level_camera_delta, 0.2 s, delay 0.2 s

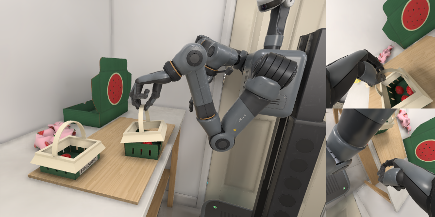R 194 171 753, 36 87 34, -91 41 -9, 0, tips 35 77 94, 30 110 120, 6 40 65, -13 37 59. L -57 145 550, -23 97 2, 96 23 -16, 7, tips 17 -37 123, 25 -61 124, 6 -60 124, -13 -41 61. Base. Camera 1141, 2 27 96, 100 -7 0

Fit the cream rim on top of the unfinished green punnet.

R500500500t500500500i500500500m500500500r500500500 L500520501500500498493t500497499i500502499m500501499r500500500 B500500500
